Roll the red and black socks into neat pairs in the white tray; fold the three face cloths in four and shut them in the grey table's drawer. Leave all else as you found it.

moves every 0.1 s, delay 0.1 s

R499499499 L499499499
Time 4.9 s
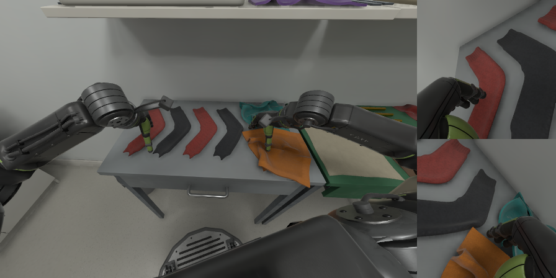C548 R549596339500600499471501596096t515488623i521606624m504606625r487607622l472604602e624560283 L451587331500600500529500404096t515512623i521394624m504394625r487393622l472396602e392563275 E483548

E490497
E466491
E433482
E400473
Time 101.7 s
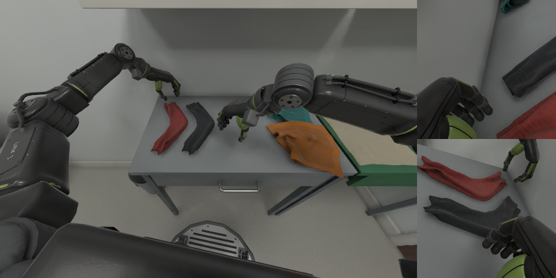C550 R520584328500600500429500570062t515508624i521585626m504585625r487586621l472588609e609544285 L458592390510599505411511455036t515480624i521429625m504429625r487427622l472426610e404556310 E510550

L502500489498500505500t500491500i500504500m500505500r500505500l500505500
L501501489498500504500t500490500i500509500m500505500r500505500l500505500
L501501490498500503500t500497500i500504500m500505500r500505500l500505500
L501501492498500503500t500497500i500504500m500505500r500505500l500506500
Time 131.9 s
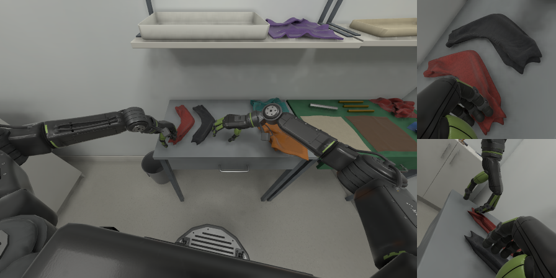C550 R517619352464593506408463516062t515508624i521585626m504585625r487586621l472588609e599580286 L457626353497600493455492411037t515479624i521428625m504427625r487427621l472424609e385560291 E510550

L503499507
L502499505
hold
hold
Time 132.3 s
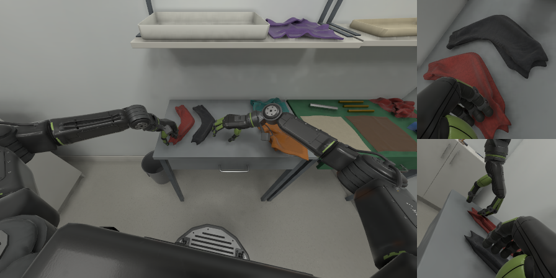C550 R517619352464593506408463516062t515508624i521585626m504585625r487586621l472588609e599580286 L457626355497600493455493411037t515479624i521428625m504427625r487427621l472424609e386560293 E510550

L501500499
L500501499
L500502499
L500502499
L501501499
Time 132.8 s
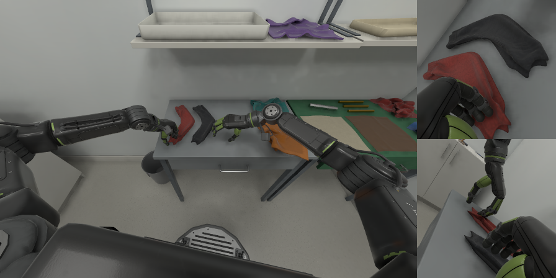C550 R517619352464593506408463516062t515508624i521585626m504585625r487586621l472588609e599580286 L457627355497600493455493411037t515479624i521428625m504427625r487427621l472424609e386561293 E510550

hold
hold
hold
L501500499
hold
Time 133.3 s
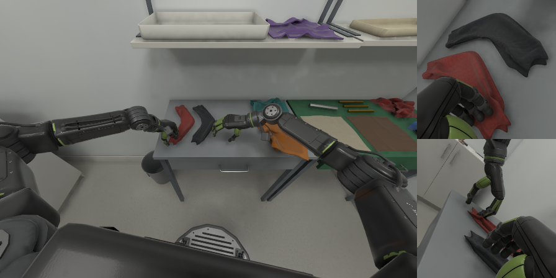C550 R517619352464593506408463516062t515508624i521585626m504585625r487586621l472588609e599580286 L457628355497600493455493411037t515479624i521428625m504427625r487427621l472424609e386561293 E510550

L501500499
hold
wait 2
L500500499
hold
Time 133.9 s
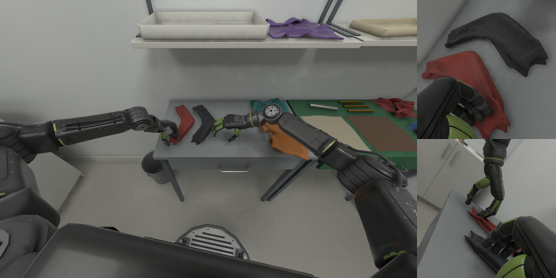C550 R517619352464593506408463516062t515508624i521585626m504585625r487586621l472588609e599580286 L457628355497600493455493411037t515479624i521428625m504427625r487427621l472424609e387561293 E510550

L500500499
hold
hold
Li500499500
hold
L501500499m500501500
hold
hold
L500500498i500499501
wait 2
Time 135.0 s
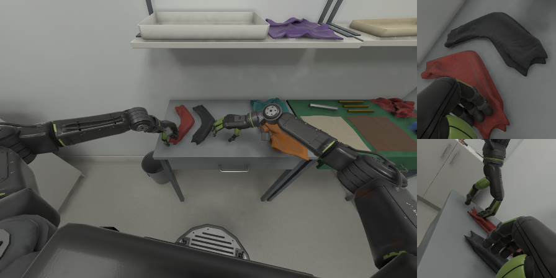C550 R517619352464593506408463516062t515508624i521585626m504585625r487586621l472588609e599580287 L457628355497600494455493411037t515479624i521427626m504428625r487427621l472424609e386561293 E510550

L500501499
L500502499
hold
Li500499500m500499500
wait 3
L500501498
L500501497
L500501496
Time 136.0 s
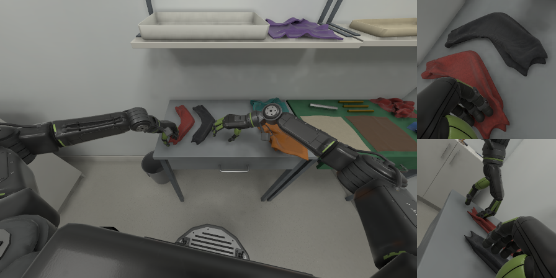C550 R517619352464593506408463516062t515508624i521585626m504585625r487586621l472588609e599580287 L457629355497600494455493411037t515479624i521427626m504427625r487427621l472424609e386561293 E510550

L500501495
L500501494i500500499
L499501494
L499501494
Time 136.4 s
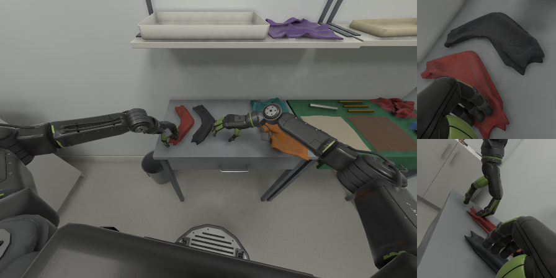C550 R517619352464593506408463516062t515508624i521585626m504585625r487586621l472588609e599580286 L457629353497600494455493411037t515479624i521427625m504427625r487427621l472424609e386561292 E510550

L499500493m499500501
L499500492
L498500492i500501501
L498501492
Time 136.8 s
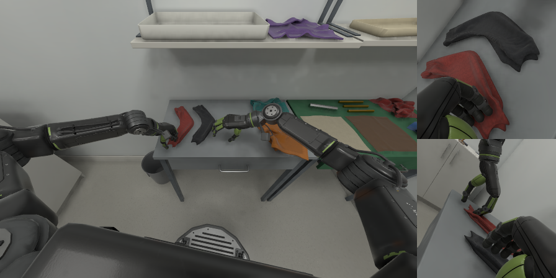C550 R517619352464593506408463516062t515508624i521585626m504585625r487586621l472588609e599580286 L456629351497600494455493411037t515479624i521427625m503427626r487427621l472424609e384561290 E510550

L499501494
Lm501500500
L500501498
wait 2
R500499497 L499501495
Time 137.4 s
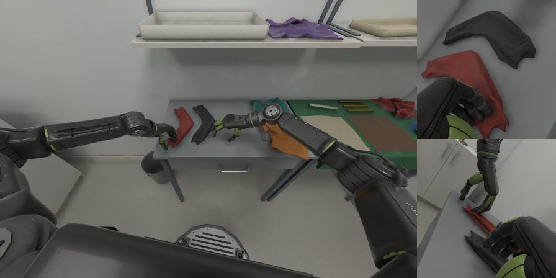C550 R517619352464593506408463516062t515508624i521585626m504585625r487586621l472588609e599580287 L456629350497600494455493411037t515479624i521427626m504427626r487427621l472424609e384561290 E510550

R500499494 L499501493
R500499492 L499501491
R499499492 L499501489
R499499491 L498501488
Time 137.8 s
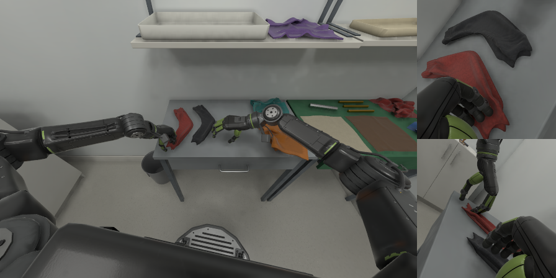C550 R517618350464593506408463516062t515508624i521585626m504585625r487586621l472588609e600580285 L456629347497600494455493411037t515479624i521427626m504427626r487427621l472424609e383561288 E510550

R499500490 L497501488i501500500
R499500489 L497501487
R499499489 L498501486m500501499
R499499490 L498501486
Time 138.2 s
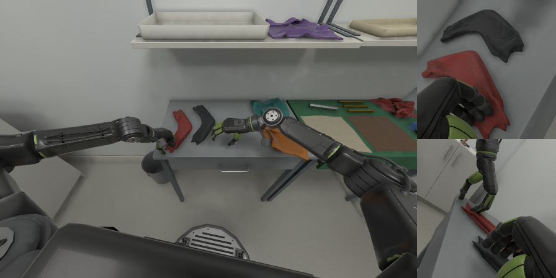C550 R516619346464593506408463516062t515508624i521585626m504585625r487586621l472588609e603580283 L455629342497600494455493411037t515479624i522427626m504427625r487427621l472424609e381560285 E510550

R499500489 L498501486i500501500
R499500489 L497501487
R499499490 L497501487
R499498491 L498501488m500499501
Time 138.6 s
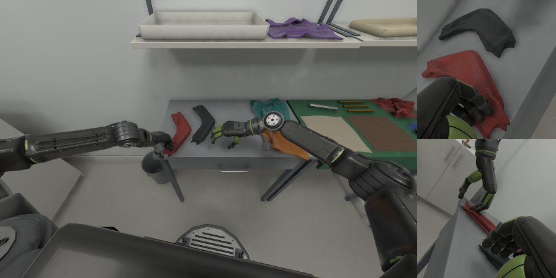C550 R515619341464593506408463516062t515508624i521585626m504585625r487586621l472588609e605580282 L453629337497600494455493411036t515479624i522428625m504428625r487427621l472424609e379560282 E510550

R499499491 L498501489i499500500
R499499493 L498501490
R499499494 L499501492
L499501495
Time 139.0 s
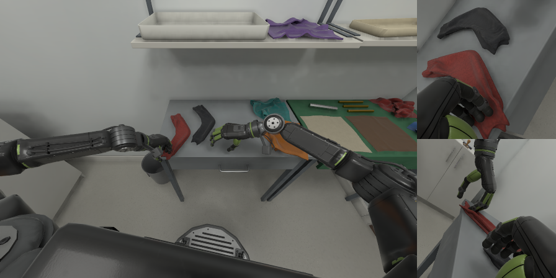C550 R515619339464593506408463516062t515508624i521585626m504585625r487586621l472588609e606580281 L453629334497600494455493411037t515479624i521427625m504427625r487427621l472424609e378559279 E510550

hold
L500501498
hold
L500501497
L499501494
L498501492
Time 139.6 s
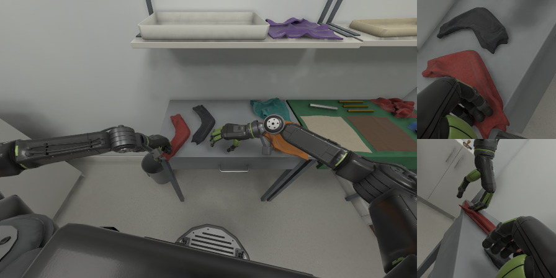C550 R515619338464593506408463516062t515508624i521585626m504585625r487586621l472588609e606580280 L453629333497600494455493411037t515479624i521427625m504427625r487427621l472424609e377559279 E510550

L498501492i501500499
L499501492
L500501493i501500500
Lm499500500
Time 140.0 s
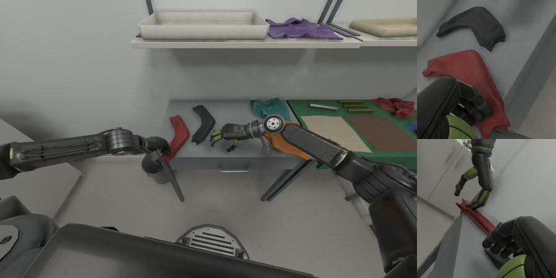C550 R515619338464593506408463516062t515508624i521585626m504585625r487586621l472588609e606580280 L452629330497600494455493411037t515479624i521427625m504427625r487427621l472424609e376559277 E510550

L500499498500500500500
L499498498502500499500
L499497499504500498500
L500497499506500497500i499500500
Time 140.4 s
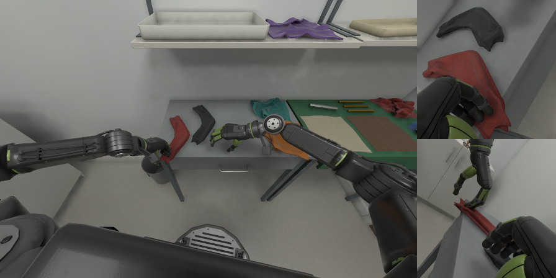C550 R515619338464593506408463516062t515508624i521585626m504585625r487586621l472588609e606580280 L452628330498600496455495411037t515479624i522427625m503427625r487427621l472424609e376558275 E510550

L501498499507500497500m501500500
L500499499508500496500
L500501498509500495500
L500502498510500495500i500499500m500499500
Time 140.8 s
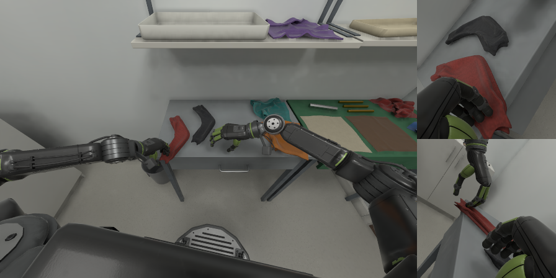C550 R515619338464593506408463516062t515508624i521585626m504585625r487586621l472588609e606580280 L452628330504600507455508411037t515479624i521427625m504427625r487427621l472424609e374558271 E510550

L500503498511500495500
L500503498512500494500
L500504498513500494500
L500504498513500494500t500501500r500499500l500499500
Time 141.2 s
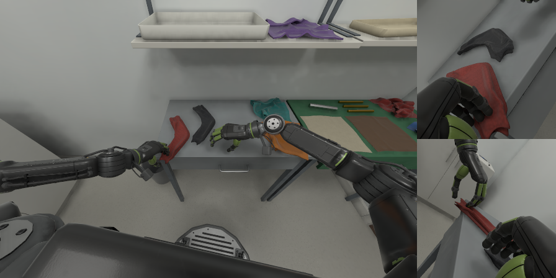C550 R515619339464593506408463516062t515508624i521585626m504585625r487586621l472588609e606580280 L452630330512596523457526414038t515479624i521426625m504426625r487427621l472424609e373558267 E510550

L500503498513500494500
L500503498512500494500
L501502499511500495500
L501501499510500495500r500503500l500503500
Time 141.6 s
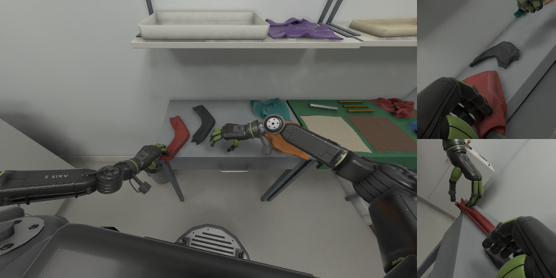C550 R515619339464593506408463516062t515508624i521585626m504585625r487586621l472588609e606581280 L452632331520589540460545420039t515480624i521426625m504426625r487426621l472424609e373560266 E510550

L501500499510500495500t500495500i500502500m500501500r500506500l500506500
L502500500509500495500t500497500i500503500m500503500r500503500l501503500
L502500501509500496500t500496500i500502500m500501500r500503500l501503500
L501499501508500496500t500497500i500504500m500504500r500502500
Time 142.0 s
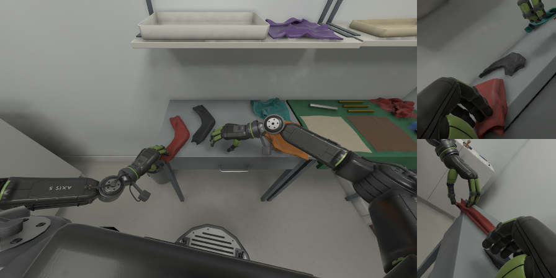C550 R515619339464593506408463516062t515508624i521585626m504585625r487586621l472588609e606580280 L453632331527580554464560428033t515477624i521429625m504428625r487430621l473428609e373563267 E510550

L501499501508500497500i500501500m500501500r500503500l500503500
L502499501507500497500t500493499i500503500m500502500r500503500l500503500
L502499501505500498500t500499500m500502500r500503500l500504500
L502499501503500498500t500497500i500502500r500503500
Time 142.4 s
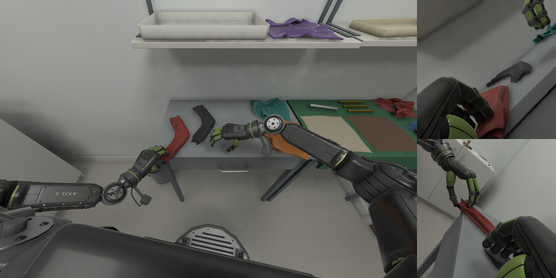C550 R515619339464593506408463516062t515508624i521585626m504585625r487586621l472588609e606580280 L453632332530574561467568434026t515472624i521431625m504430625r487433621l473431609e374566268 E510550

L502499501i500504500m500504500r500503500l500503500
L502498501499500501500t500497500i500504500m500505500r500504500l500504500
L502497502498500502500t500497500i500504500m500505500
L501496502497500502500t500497500i500504500m500505500r500504500l500504500
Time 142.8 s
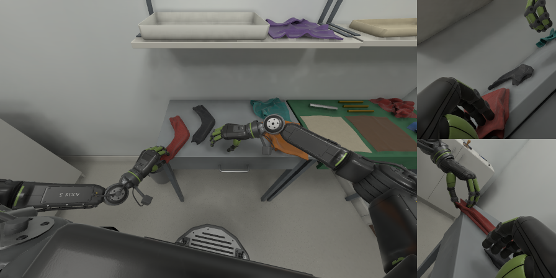C550 R515619339464593506408463516062t515508624i521585626m504585625r487586621l472588609e606580280 L454632333530573561467568434020t515470624i521435625m504435625r487437621l473435610e374566269 E510550

L501496501497500502500t500497500i500504500m500505500
L502496500497500502500t500497500i500504500m500505500r500503500l500503500
L502497500497500501500t500497500i500504500m500504500r500502500
L501498500498500501500t500501500i501500500m500501500r500504500l500504500
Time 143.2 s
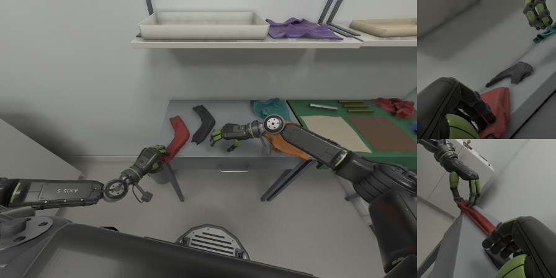C550 R515619339464593506408463516062t515508624i521585626m504585625r487586621l472588609e606580280 L454631334529577557466564431011t515467624i521440625m504441625r487441622l472439610e374564268 E510550

Lt500496499i500502499m500502499r500505500l500505500
Lt500498500i500502500m500501500r501500500l500500499
Lt500496499m500502499r500503500l500503500
Lt500498501i500503501m500502501r500499500l500499500
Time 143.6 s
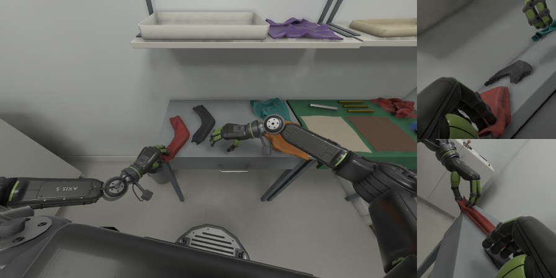C550 R515619339464593506408463516062t515508624i521585626m504585625r487586621l472588609e606580280 L454631334528578556465563431006t515464624i521442625m504442625r488444622l472442609e374564268 E510550

Lt500498500i500501500m500501500r500503500l500503500
Lt500493498i500504498m500503499r500503500l500503500
Lt500499500i500501499m500501499r500499500l500498500
Lt500497501i500505500m500505500r500505500l500505500
Li500503500r500505500l500506500
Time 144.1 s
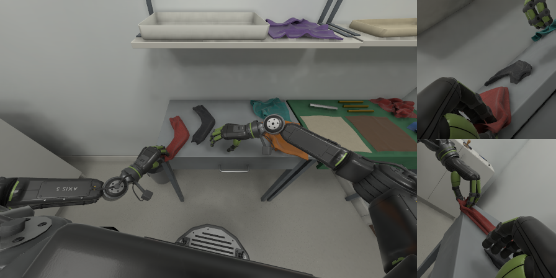C550 R515619339464593506408463516062t515508624i521585626m504585625r487586621l472588609e606580280 L454631334528578557465563431002t515461624i521444625m504444625r487446622l472444609e374564268 E510550

Lt500496500i500505500m500505500l501506500
Lt500493499i500507499m500507499r500504500l501503500
Lt500493499m500507499
Lt500494500i500508498m500502499
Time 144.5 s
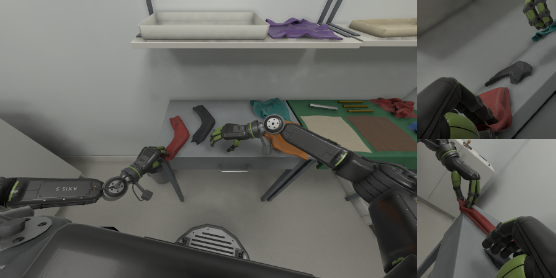C550 R515619339464593506408463516062t515508624i521585626m504585625r487586621l472588609e606580281 L454630334528577557465563431000t515461626i521446627m504447627r487452622l472450610e374564268 E510550

Lt501490497i499507498m501505498
Lt501487496i499509497m501506497
Lt501485495i499510496m501508497
Lt501485496i499510497
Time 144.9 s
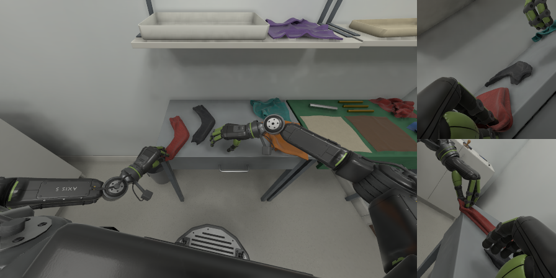C550 R515619339464593506408463516062t515508624i521585626m504585625r487586621l472588609e606581281 L454630334528577557465563431000t515461626i522447627m504447627r487453622l473451610e374564268 E510550

hold
hold
L501499500496500502500t501484495i498511496m500508497
L501498501492500504500t501483495i498512496
R501499499 L501497501490500505500t501482494m500509496
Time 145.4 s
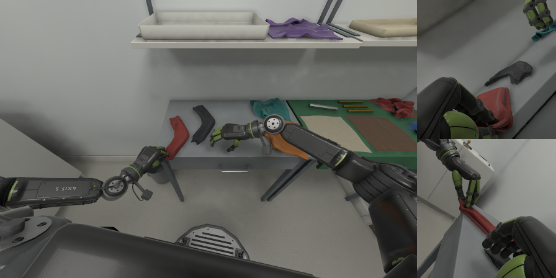C550 R515619339464593506408463516062t515508624i521585626m504585625r487586621l472588609e606581281 L454630334526581553464559428000t515460626i522446627m504448627r487453622l473451610e373563268 E510550

L501497501490500505500t501481493i498513495
L501497500490500505500t501479493i498514495m501509496
L501497501490500505500t501480493i498513495
L502496501490500505500t502479493i498514495
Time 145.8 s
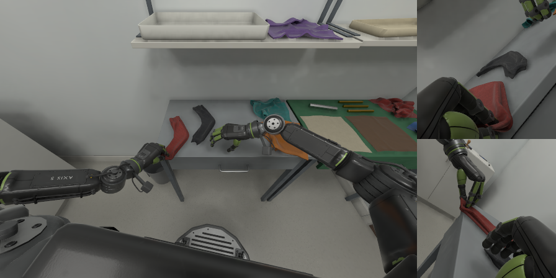C550 R515619338464593506408463516062t515508624i521585626m504585625r487586621l472588609e606580280 L454629334520589541460546421000t515461626i522447627m503449627r487453622l473451610e373560268 E510550

L502496501489500505500
L502496501489500505500
L502496501489500505500t502477492e502495509
L502496501489500506500
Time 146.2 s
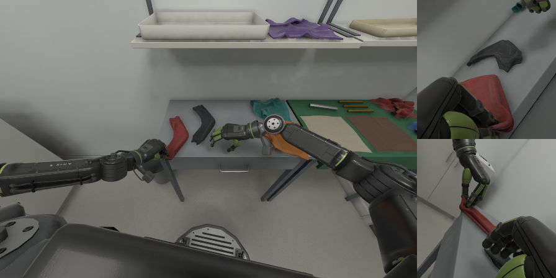C550 R515619338464593506408463516062t515508624i521585626m504585625r487586621l472588609e606580280 L454628335514595527457530415000t515462626i522448626m503450627r487453622l473451610e374559270 E510550

L502496502489500506500
L502497501488500506500
L503496502487500506500
L503496502487500507500
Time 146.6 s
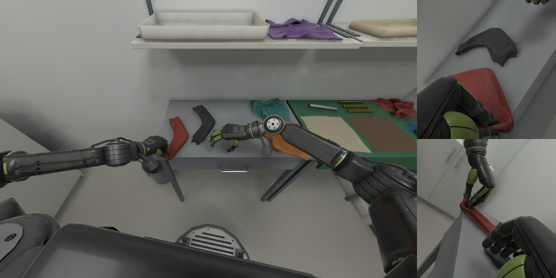C550 R515619338464593506408463516062t515508624i521585626m504585625r487586621l472588609e606581280 L454628335505599510455511411000t515462626i522448626m503450627r487453622l473451610e376559276 E510550

L503496503486500507500
L503497503486500507500
L503497503487500507500
L503497503487500507500
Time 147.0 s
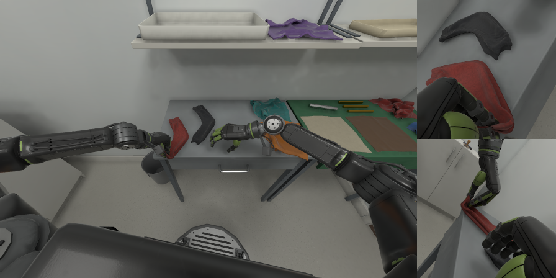C550 R515619338464593506408463516062t515508624i521585626m504585625r487586621l472588609e606581280 L455627336493599487455485412000t515462626i522448626m503450627r487453622l473451610e381559285 E510550

L503497504487500507500
L503498504487500506500e516495523
L503499503488499506500e517496522
L503499503488499506500
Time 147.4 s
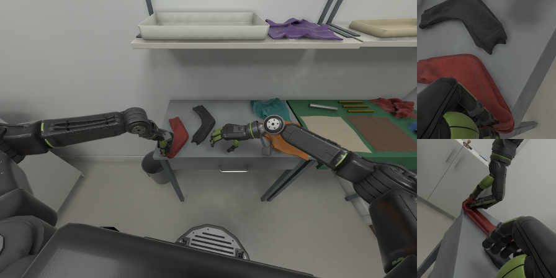C550 R515619338464593506408463516062t515508624i521585626m504585625r487586621l472588609e606580280 L455626337485594470457467416000t515462626i522448626m503450627r487453622l473451610e387557294 E510550

L503500502488500506500
L502500503488501506500
L502500503489500506500
L503500503489500506500
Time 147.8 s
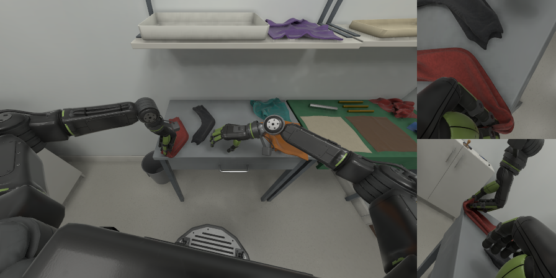C550 R515619338464593506408463516062t515508624i521585626m504585625r487586621l472588609e606581280 L456626338477586454461448424000t515462626i522448626m503450627r487453622l473451610e394558302 E510550

L503500503489500506500
L503500503489500506500
L502500503489500506500
L502501503489500506500
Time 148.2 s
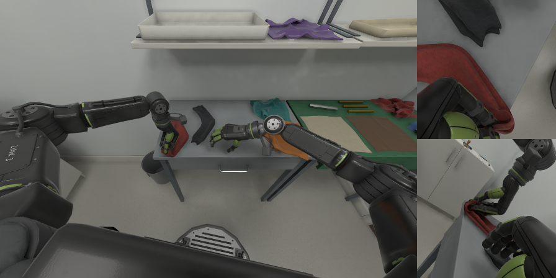C550 R515619338464593506408463516062t515508624i521585626m504585625r487586621l472588609e606581280 L457626339470574440467433434000t515462626i522448626m503450627r487453622l473451610e402558309 E510550

L502501503489500506500
L503501503489500506500
L503501503490500505500
hold
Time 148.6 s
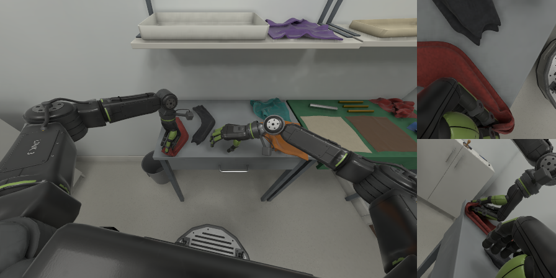C550 R515619338464593506408463516062t515508624i521585626m504585625r487586621l472588609e606581280 L457627340464560429473420446000t515462626i522448626m503450627r487453622l473451610e412560314 E510550

hold
L500498499500500501500
hold
hold
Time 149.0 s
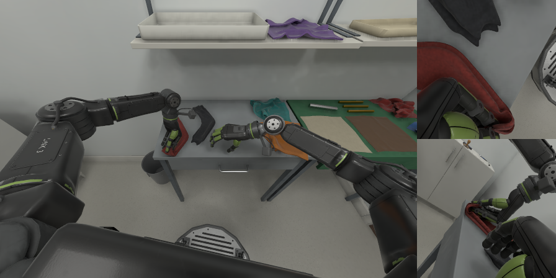C550 R515619338464593506408463516062t515508624i521585626m504585625r487586621l472588609e606581280 L457626340463557427475418449000t515462626i522448626m503450627r487453622l473451610e413560315 E510550

hold
L501500501
L502501503
L502502503
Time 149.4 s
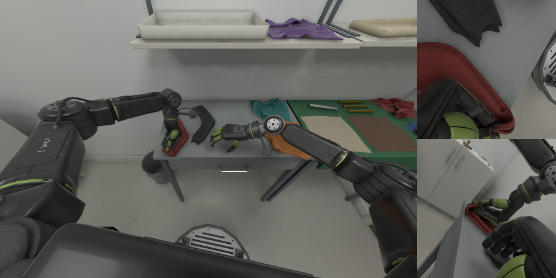C550 R515619338464593506408463516062t515508624i521585626m504585625r487586621l472588609e606581280 L458627341463557427475418449000t515462626i522448626m503450627r487453622l473451610e414561315 E510550

L501501502
L501500501
hold
Lt501482495i498509497m501504497r500497500l500498500
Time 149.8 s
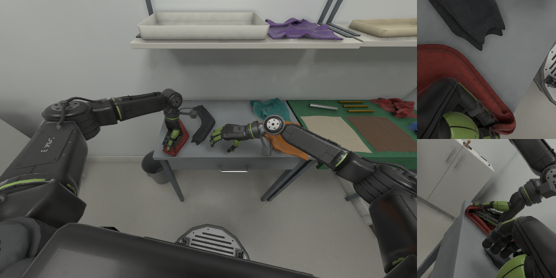C550 R515619338464593506408463516062t515508624i521585626m504585625r487586621l472588609e606581280 L458628342463557427475418449000t515462626i522448626m503450627r487453622l473451610e415561316 E510550

L500498499t501492497i499503499m501499498r500494500l500496500
L500496498501500499500t500502498i499491501m500490500r500489500l499489500
L499495498t501497498i499499499m500498499r500495500l500495500
L499496498t501505497i499492498m500490499r500492500l500492500
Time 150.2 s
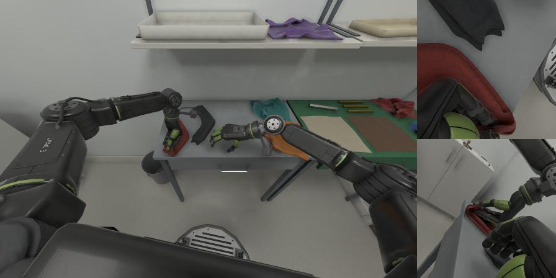C550 R515619338464593506408463516062t515508624i521585626m504585625r487586621l472588609e606581280 L458627342463558427474419448002t514462625i521446627m504445626r487445622l472443610e414561315 E510550

L500497498501500500500t501506498i500490497m500492499r500494500l500494500
L501497499503500499500t501506498i500486497m500491499
L501498501505500497500t500503500i501494500m500493500
L501499501508500496500t500500501i500501501m500494501e489494495
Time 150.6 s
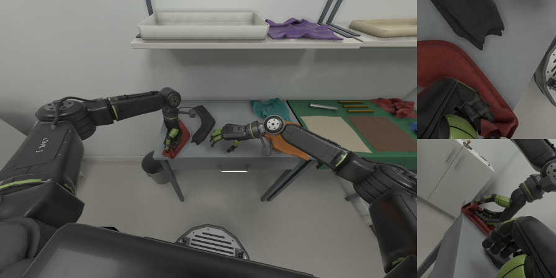C550 R515619338464593506408463516062t515508624i521585626m504585625r487586621l472588609e606581280 L458626342465563431472423444016t515468623i521435624m504439623r487439622l472437610e411560314 E510550

Re500498501 L501499502510500495500
L502499502512500494500i500503501m500496502
L502499503513500493500i500499500m500495501r500502500l501502500
L501499501513500493500t500494498i500502499m500500501
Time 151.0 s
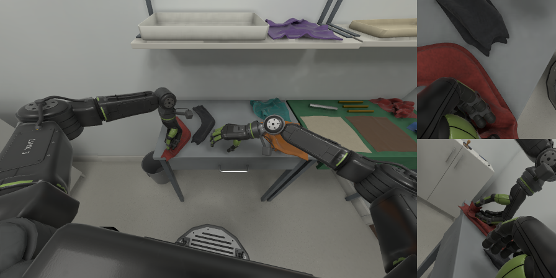C550 R515619338464593506408463516062t515508624i521585626m504585625r487586621l472588609e606580280 L459626344471576442466435432015t515467624i521438625m504436625r487439622l472437610e405558310 E510550

L501498501513500494500t501488497i500505498m500503500r500503500l500503500
L500499500513500494500t501487496i500506498m500504499
L500499499513500493500
L500499499513500493500m500502499
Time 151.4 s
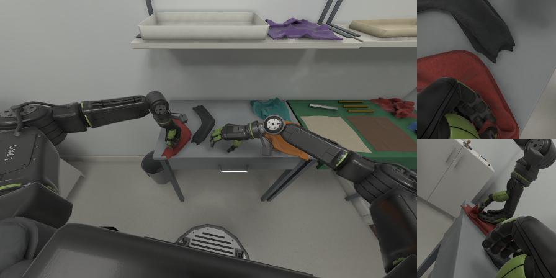C550 R515619338464593506408463516062t515508624i521585626m504585625r487586621l472588609e606580280 L459627345479588458460453421001t516457621i521442624m504439624r487442622l472440610e397558304 E510550

L500499498513500493500t500496499i500503500
L500500498514500493500
L500500498514500494500r500501500l500501500
L500500498512500494500t500498500m500501501r500502500
